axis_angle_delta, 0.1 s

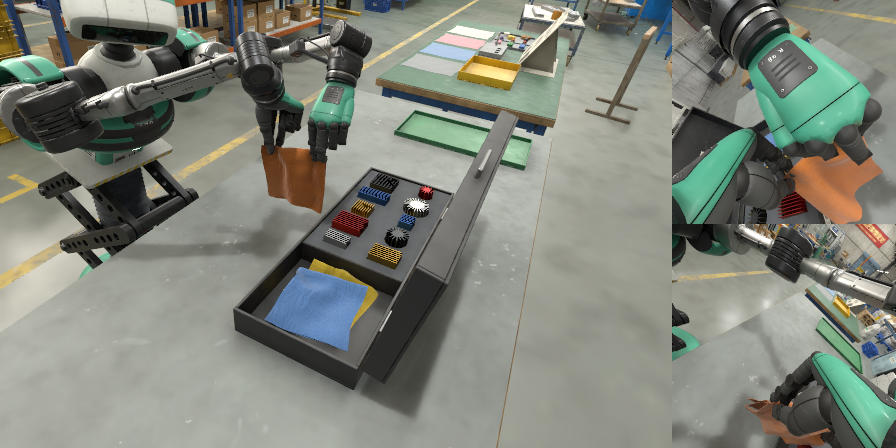R 581 -18 196, 0 0 -100, -24 97 0, 0, tips 14 34 125, 25 47 125, 6 50 126, -10 43 56, -22 42 51. L 679 4 196, 0 0 -100, -24 97 0, 0, tips 14 -37 124, 24 -51 126, 6 -49 125, -10 -43 56, -22 -42 51. Base. Camera 1057 -642 588, -36 72 -60, 86 50 8

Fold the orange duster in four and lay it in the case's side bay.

right position: 0.1 -0.7 -0.1; rotation: 0.96 0.23 -0.16 0.5; gripper: 0.0; thumb: 0.5 3.6 -1.7; index: -0.7 -1.4 -0.7; middle: -0.2 -1.8 -1.1; ring: 0.0 0.0 -0.1; little: 0.0 0.0 0.0
left position: 0.1 -0.7 -0.1; rotation: 0.98 0.11 -0.15 0.5; thumb: 0.5 -3.4 -1.7; index: -0.5 1.7 -0.8; middle: -0.1 1.6 -1.0; ring: 0.0 0.0 0.0; little: 0.0 0.0 0.0
base: 0.7 -4.4 -1.5
